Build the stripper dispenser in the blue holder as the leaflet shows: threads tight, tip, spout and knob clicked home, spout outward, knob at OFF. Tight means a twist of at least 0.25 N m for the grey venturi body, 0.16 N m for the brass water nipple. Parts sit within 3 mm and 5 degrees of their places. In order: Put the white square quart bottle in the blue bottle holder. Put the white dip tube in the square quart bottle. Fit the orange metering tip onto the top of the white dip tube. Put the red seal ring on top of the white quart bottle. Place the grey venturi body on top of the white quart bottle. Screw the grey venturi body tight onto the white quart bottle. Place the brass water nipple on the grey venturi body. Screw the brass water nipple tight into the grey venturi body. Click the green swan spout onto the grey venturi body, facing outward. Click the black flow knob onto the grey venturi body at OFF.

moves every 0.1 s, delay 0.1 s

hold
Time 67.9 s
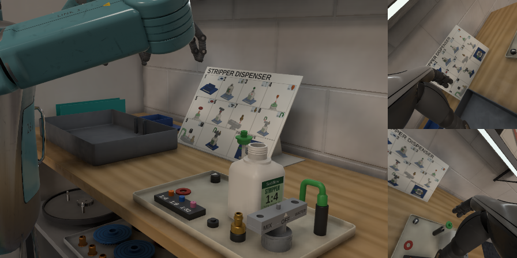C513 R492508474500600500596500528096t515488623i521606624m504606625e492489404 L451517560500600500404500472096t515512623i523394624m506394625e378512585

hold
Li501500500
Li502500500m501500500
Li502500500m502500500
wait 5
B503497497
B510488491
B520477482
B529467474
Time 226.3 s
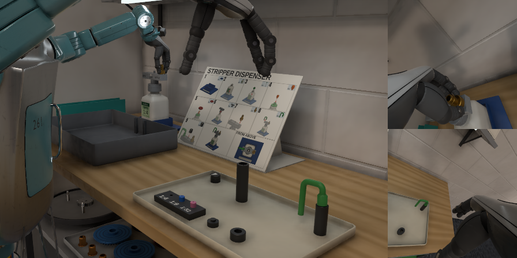C513 R516508402500600500599500510096t515488623i521606624m504606625e458493343 L472530641500600501441500419019t516472624i523437626m506438625e395509596

L500500501499550500500
L500500500500549500500
L500500499500548500500
L500501500500546500500e532478499
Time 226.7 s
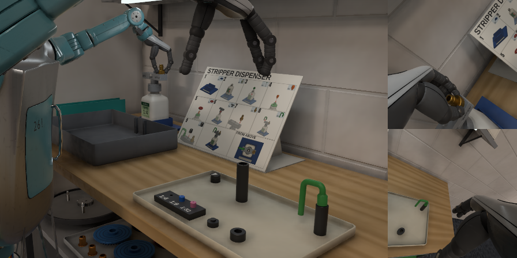C513 R516508402500600500599500510096t515488623i521606624m504606625e458493343 L472530641500600500403500477019t516472624i523437626m506439625e399507596

L501500500500536500500
L500500500501524500500
L500500500501512500500
Lt499491498i500505498m500505498
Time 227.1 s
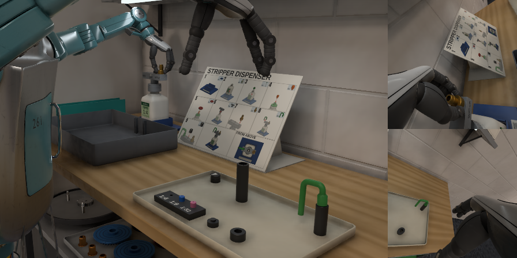C513 R516508401500600500599500510096t515488623i521606624m504606625e458493343 L472530641500600500403500523019t516472624i523437626m506439625e410500595

L500500500t498493498i500504498m500504498
L500500500500500500500t498492498i500504499
L500500500
hold
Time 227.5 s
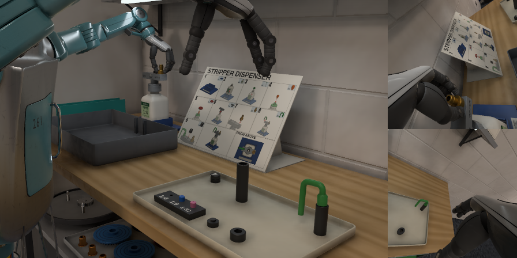C513 R516508401500600500599500510096t515488623i521606624m504606625e458493343 L473530641500600501403500524019t515472624i524437625m506439625e410500595

L500500500500501500500t500496499i500502499m500502499
L500500500500503500500t501500500i500500499m500501500
Lt500501500i500499500m500499500
Lt500501500i500498500m500498500
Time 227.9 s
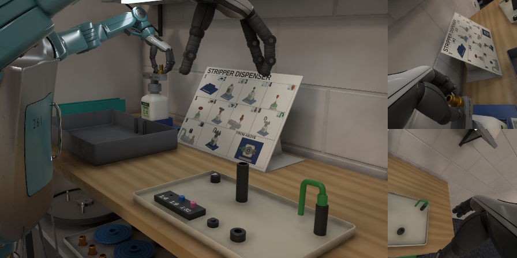C513 R516508401500600500599500510096t515488623i521606624m504606625e458493343 L473530641500600500404500527021t516473624i524437625m506438625e412500595

Lt499502500i500497500m500497500
Lt499503500i500497500m500497500
L500500500500494501500t500506500i500494500m500492500
L500500500500484500500t500503500
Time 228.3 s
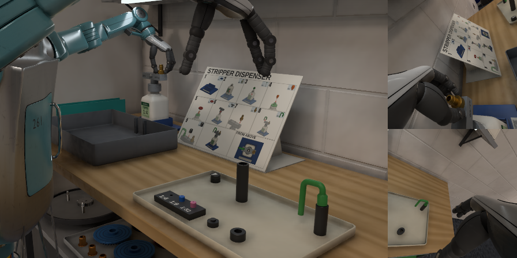C513 R516508401500600500599500510096t515488623i521606624m504606625e458493343 L473530641500600500404500526027t515476624i524433625m506435625e412500595

L499500500500471500500i499496500
L499500500500458500500
L500500500500450499500
L501500499500446499500
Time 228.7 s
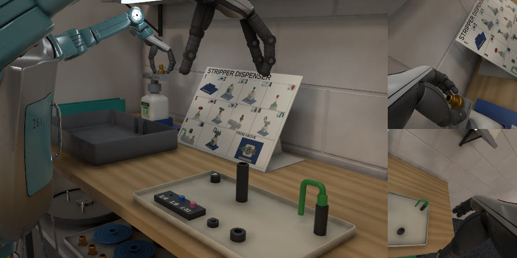C513 R516508402500600500599500510096t515488623i521606624m504606625e458493343 L472530642499600501402499478035t515479624i524429625m506428625e399506596

L501499499500444499500
L500499500500444499500
L500500501500444499500
L501500500500444500500
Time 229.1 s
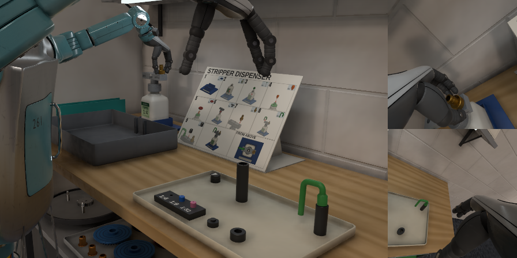C513 R516508401500600500599500510096t515488623i521606624m504606625e458493343 L472530641500600500448500415035t515479624i523429625m506428625e395508596

L501500500500443500500
L500500500500443501500
L500500500500444501500
L500500499500445501500
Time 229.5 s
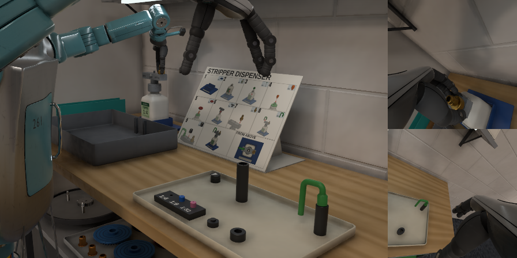C513 R516508401500600500599500510096t515488623i521606624m504606625e458493343 L472530642500600500527500404035t515479624i523429625m506428625e409503596

L500501499500451501500
L500501499499463501500
L500499499500477500500
Re499500500 L499499499500489500500e512488492
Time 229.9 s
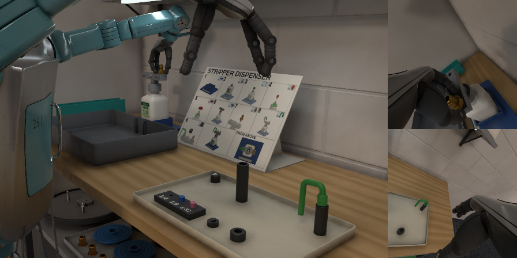C513 R516508401500600500599500510096t515488623i521606624m504606625e458493343 L472530641500600499580500440035t515479624i523429625m506428625e432496588

hold
hold
hold
hold
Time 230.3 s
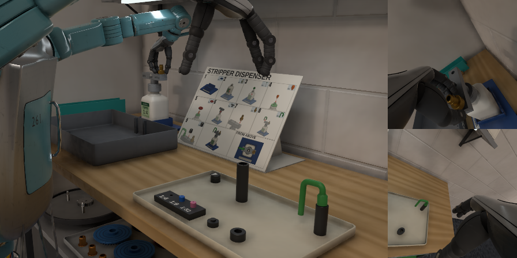C513 R516508401500600500599500510096t515488623i521606624m504606625e458493343 L472530641500600499582500442035t515479624i523429625m506428625e433494587

hold
L500499500500499500500t500494500i500504500m500505500
L500499500500497500500
L500499500500499500500t500494500i500504500m500505500
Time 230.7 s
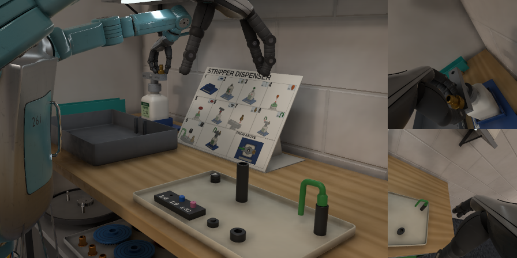C513 R516508401500600500599500510096t515488623i521606624m504606625e458493343 L472530641500600499583500444028t515474624i523431625m506432625e434494587

L500500500500502500500t500495500i500504500m500505500
Lt500496500i500504500m500505500
Lt500501500i500504500m500505500
Li500504500m500500499
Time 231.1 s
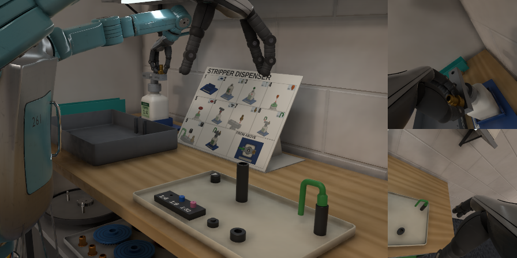C513 R516508401500600500599500510096t515488623i521606624m504606625e458493343 L472530641500600499582500442021t515472625i523436625m506436626e433494587

Li500504500
Li500504500
Lt500494499i500501500m500503500
Lt501491498i500501499m500505499
L500500500500502500500t500493498m500503499
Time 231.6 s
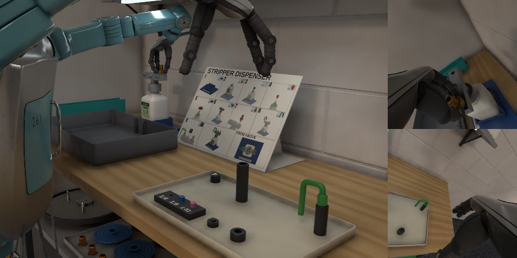C513 R516508401500600500599500510096t515488623i521606624m504606625e458493343 L472530641500600499582500442021t515473625i524438626m506437625e433494587

L500500500500508500500t500493499i499503499m500504499
L500500500500517500500t500492499
L500500500500530500500i499504499
L500500500500541500500t500492498m500505498
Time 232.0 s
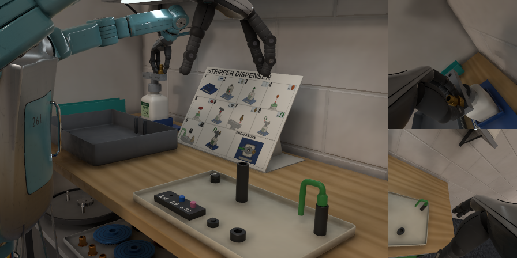C513 R516508401500600500599500510096t515488623i521606624m504606625e458493343 L472530641500600500570500429019t516472625i523437625m506437625e428495589

L500501500500547500500
L500501500499549500500t500491497i500505498
L500500500499550500500t500489497m500506498
L500500500499550499500
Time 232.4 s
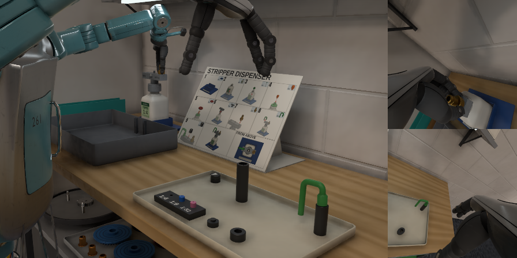C513 R516508401500600500599500510096t515488623i521606624m504606625e458493343 L472530641499600500500500400019t516471624i524438625m506437625e405502596

L500500500500550499500i499505499e468519502
L500500500500550499500
L500500500500549500500
L500500500500546500500e494506500
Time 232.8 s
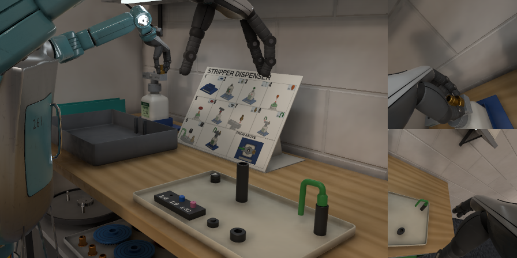C513 R516508402500600500599500510096t515488623i521606624m504606625e458493343 L472530641499600500433500425019t516472624i524438625m507437625e394508596

Re498498499 L500500500500536500500
L501500500500524500500
L500500500500513500500
Lt499492498i499503499m500504498
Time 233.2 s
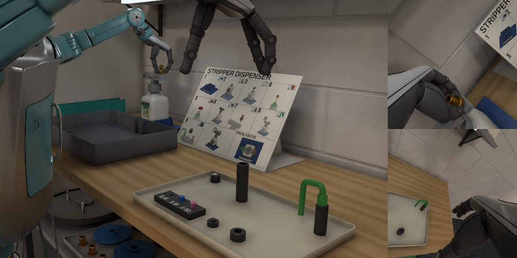C513 R516508402500600500599500510096t515488623i521606624m504606625e458493343 L472530641500600501410500456019t516472624i524438625m507438625e394508596

hold
Lt498491498m500505498
Lt498490497i499504498
L500500500500502500500t499483495i499508498m499508497
L500500500500506500500t500476492i499511496m499511495
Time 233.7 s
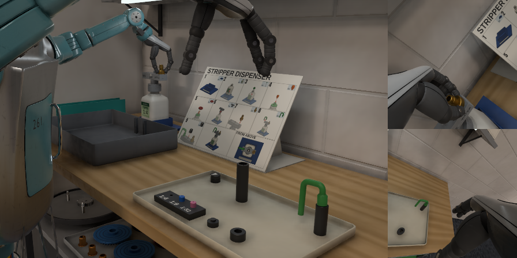C513 R516508401500600500599500510096t515488623i521606624m504606625e458493343 L472530641500600501410500457019t516471624i523438625m506438625e394508596

L500500500500513500500m499512495
L500500500499519500500t500476492i498511496
L500500500499523500500
L501499500500525500500t498476491
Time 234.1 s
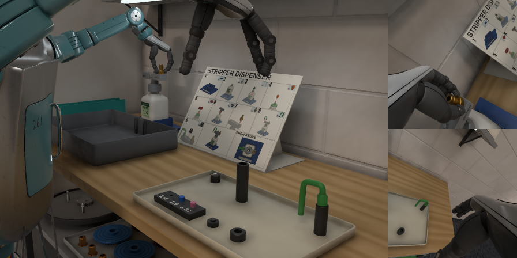C513 R516508402500600500599500510096t515488623i521606624m504606625e458493343 L472530641500600500402500481017t518471624i523438625m506439625e398507596

L500499500500526500500
L500500500500525500500
L500500499501522500500
L500499499501517500500t493477492i499513496
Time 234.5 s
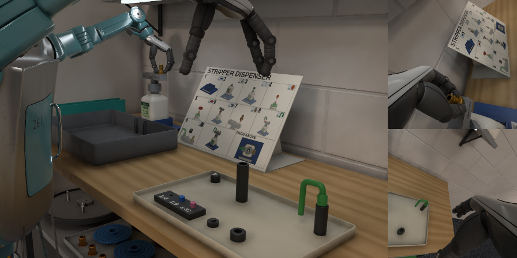C513 R516508402500600500599500510096t515488623i521606624m504606625e458493343 L472530641500600500401500515017t522470624i523437625m505440624e407502596

L500499499500511500500
Lt490477492
hold
hold
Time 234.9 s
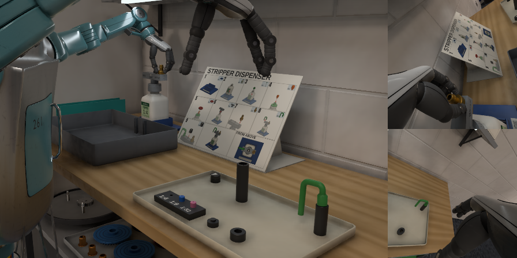C513 R516508402500600500599500510096t515488623i521606624m504606625e458493343 L472530641500600500403500524017t521471624i524437625m505440625e411501595

L500500500500502500500t494488497i499507498m500505498
L500500500500504500500t501500500i499500500m500501500
Lt503501500i500499500m500498500
Lt502501500i500498500m500497500
Lt501501500i500498500m500497500
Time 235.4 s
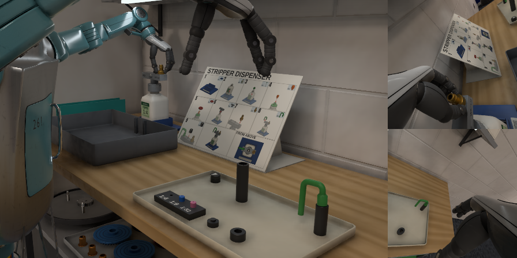C513 R516508401500600500599500510096t515488623i521606624m504606625e458493343 L473530641500600500404500527021t521473625i524435626m505439625e413500595

L500500500500499500500t501502500i500498500m500497500
L500500500500493500500t498507500i500494500m500492501
L500500500500485500500t496506500m501491501
L499500500500473500500t495503500
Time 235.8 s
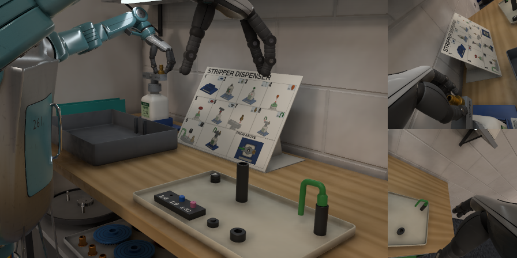C513 R516508401500600500599500510096t515488623i521606624m504606625e458493343 L473530641500600500402500521031t520477625i524430626m505433625e408502596

L499500500500464500500
L500499500500467499500t498500500
L501499500500476499500
L501500500500487500500
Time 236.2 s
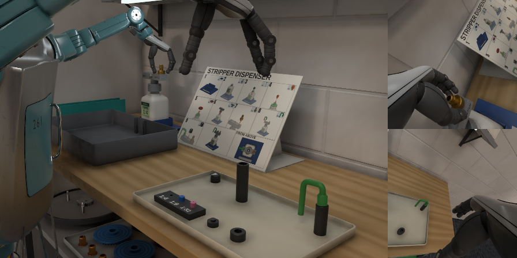C513 R516508401500600500599500510096t515488623i521606624m504606625e458493343 L472530641500600500402500480036t516479625i524428626m506428626e398507596

hold
hold
hold
L499501500500499500500t499494500i500506500m500506500
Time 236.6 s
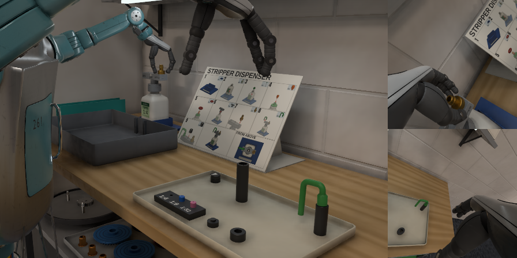C513 R516508401500600500599500510096t515488623i521606624m504606625e458493343 L472530641500600500405500469036t516479625i524428626m506428626e396507596

L499501500500498500500
L499501500500499500500t499494500i500506500m500506500
L500500500500502500500t500494500i500507500m500506500
L500500500t500495500i500506500m500506500
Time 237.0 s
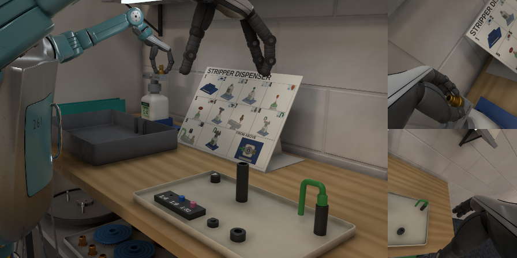C513 R516508401500600500599500510096t515488623i521606624m504606625e458493343 L472530641500600501405500468023t515473625i524434626m506434626e395508596

Lt500499499i500502499m500502499
Lt501489497i499505498m500504498
Lt502480493i498509497m500508496
Lt503474491i498512496m499512495
Lt502475491i498512496
Li498513496m499512495
hold
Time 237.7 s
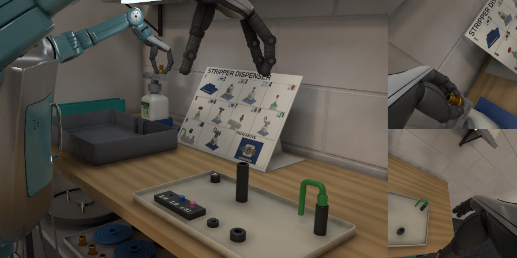C513 R516508402500600500599500510096t515488623i521606624m504606625e458493343 L472530641500600501405500469017t515470624i524437625m505437625e396507596

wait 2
L500500500500503500500
L500500500500507500500
L500499500500512500500
L500499500500516500500
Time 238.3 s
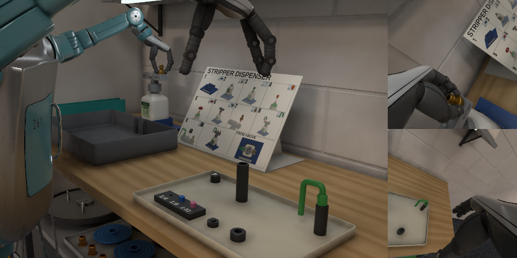C513 R516508401500600500599500510096t515488623i521606624m504606625e458493343 L472530641500600501404500474017t516470624i524437626m505437625e396507596

L500500500500519500500
L500500499500520500500
L501499499500520500500t497476491
L501499499500518500500
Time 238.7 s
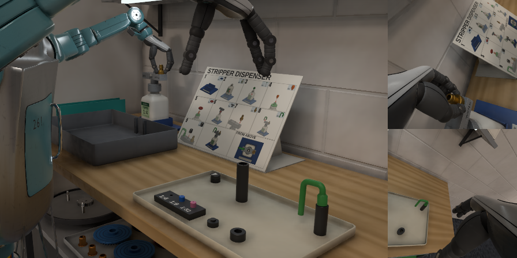C513 R516508402500600500599500510096t515488623i521606624m504606625e458493343 L472530642500600501400500499017t520470624i524437626m505439625e401505596

L500499499500514500500t493476491i498514495m501509496
L500499499500510500500
Lt490476491m501508496
hold
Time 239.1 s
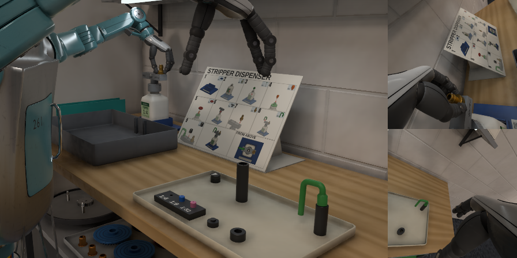C513 R516508402500600500599500510096t515488623i521606624m504606625e458493343 L472530642501600500402500520016t522470624i524437626m506440625e408502596

hold
Lt494488496i499507498m500504498
Lt501500500i499500500m500501500
Lt500501500i500499500m500499500
Lt500501500i500498500m500498500
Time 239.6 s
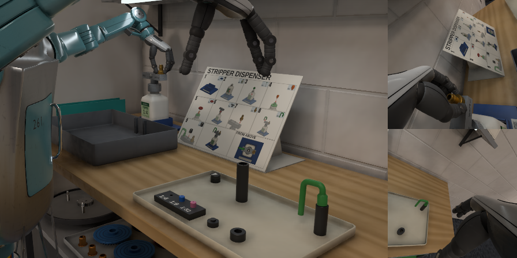C513 R516508402500600500599500510096t515488623i521606624m504606625e458493343 L472530641500600500402500520018t523471624i524436626m506439625e408502596

L500500500500501500500t499501500i500498500m500498500
Lt499502500i500497500m500497500
Lt496507500i500493500m500490500
Lt495506500m500491500
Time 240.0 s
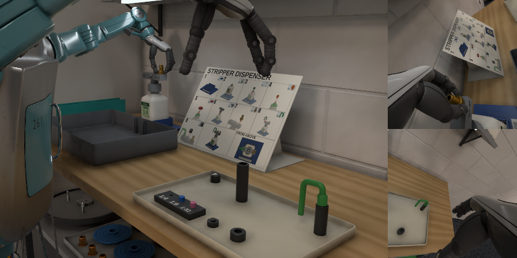C513 R516508401500600500599500510096t515488623i521606624m504606625e458493343 L472530641501600500402500521023t523473624i524434626m506436625e409502595

Lt495504500m500495500
Lt496501500m500499500
hold
hold
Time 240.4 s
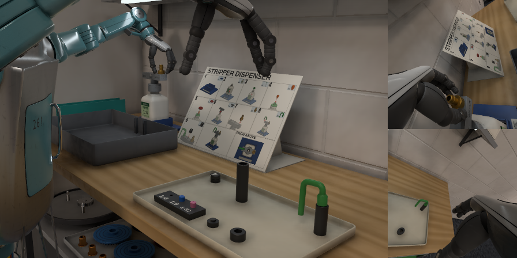C513 R516508401500600500599500510096t515488623i521606624m504606625e458493343 L472530641500600500402500521036t516479624i524428626m506428625e409502595

L499500500500492500500
L499500500500482500500t499500500
L499500501500469501500
L500500500500461500500
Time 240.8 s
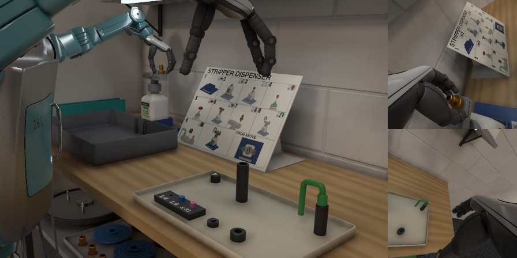C513 R516508402500600500599500510096t515488623i521606624m504606625e458493343 L472530642499600500400499496036t515479625i524428626m506428625e401505596

L500500500500464499500
L500500500500474499500
L501500500500486499500
hold
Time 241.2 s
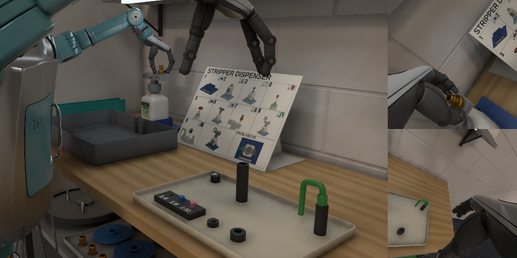C513 R516508401500600500599500510096t515488623i521606624m504606625e458493343 L472530642500600501409500459036t515479625i524428626m506428625e394508596

hold
hold
L500496500t500504500i500496500m500495500
L500492500
L499487499501500498500
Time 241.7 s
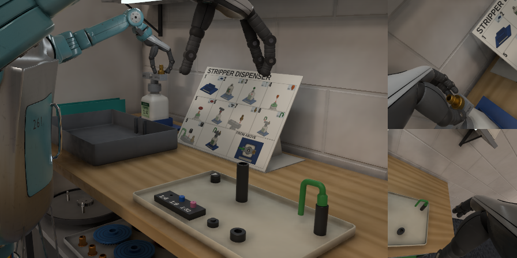C513 R516508402500600500599500510096t515488623i521606624m504606625e458493343 L472529642500600501409501458040t515480625i524425626m506426625e394508596

L499483497502500495500m500499500
L499481492503500493500
L501482486503500494500
L503484477
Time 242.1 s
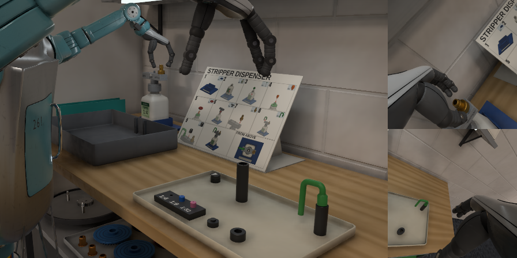C513 R516508402500600500599500510096t515488623i521606624m504606625e458493343 L472522639508600504410509458044t515482624i524424626m506423625e391508596

L504488468499500501500
L505492462497500505500
L507495458497500507500
L508497451497500506500
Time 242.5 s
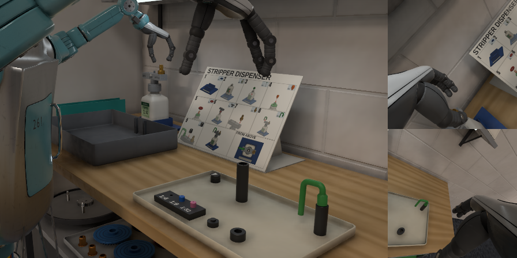C513 R516508401500600500599500510096t515488623i521606624m504606625e458493343 L474518628506600503410507458044t515482625i524424626m506423625e391508596

L508498444498501504500
L508499440
L508499438499500501500
L508499437
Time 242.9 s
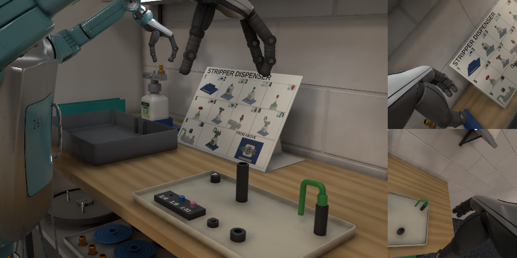C513 R516508401500600500599500510096t515488623i521606624m504606625e458493343 L477517602500600501409501458044t515482625i524424626m506423625e394506596

L508498438
L507499444
L506499452
L505499465
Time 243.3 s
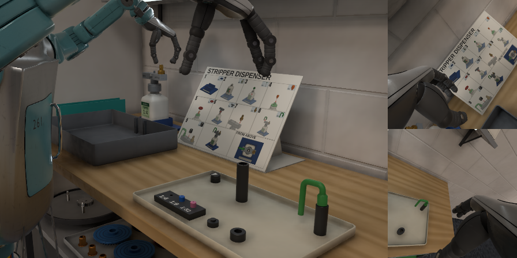C513 R516508401500600500599500510096t515488623i521606624m504606625e458493343 L480516579500600501409500458044t515482625i524424626m506423625e401504596

L503499478
Re499500500 L501500489e503494499
hold
hold
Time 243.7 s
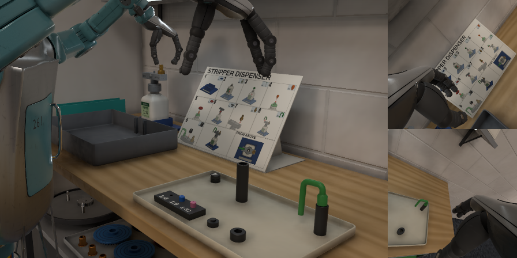C513 R516508402500600500599500510096t515488623i521606624m504606625e458493343 L482516569500600501409500458044t515482625i524424626m506423625e406501596

hold
hold
hold
hold
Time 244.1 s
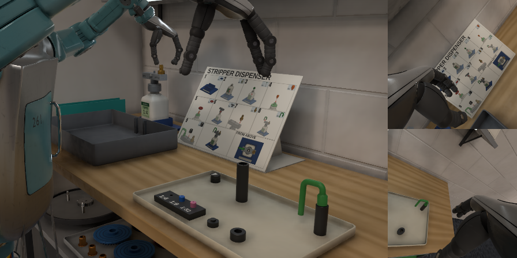C513 R516508401500600500599500510096t515488623i521606624m504606625e458493343 L482516569500600501409500458044t515482625i524424626m506423625e406501596

B504494500
B511483500
B520470500
B526460500
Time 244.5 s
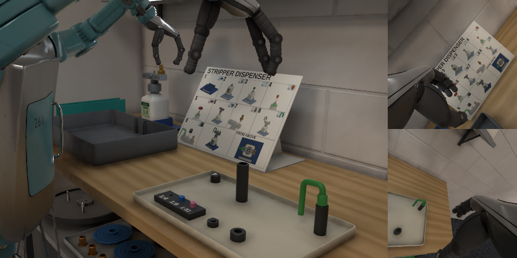C513 R521508396500600500599500510096t515488623i521606624m504606625e463493336 L486516563500600500409500458044t515482625i524424626m506423625e411501589

B530454501
B531452501
B531454500
B528458500
